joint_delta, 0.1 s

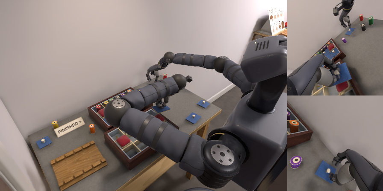R joints 84 39 -87 63 -104 52 -163, 727 -273 67, -1 0 -100, 98 19 -1, 28, tips 15 25 124, 24 69 126, 7 69 125, -10 40 66, -22 39 59. L joints 99 18 -92 117 63 -89 91, 455 -25 142, -4 3 -100, -99 14 4, 4, tips 14 -36 124, 25 -55 126, 6 -53 124, -10 -42 58, -22 -40 53. Torso joints 645. Base. Camera 11 584 776, 55 -58 -60, -73 -69 0

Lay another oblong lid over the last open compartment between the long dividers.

R498499499498498496501499t500500500i500500500m500500500r500500500l500500500 L506579495546518503466496t503488497i498509497m500503499r500500499l500499499 T501 B500500500
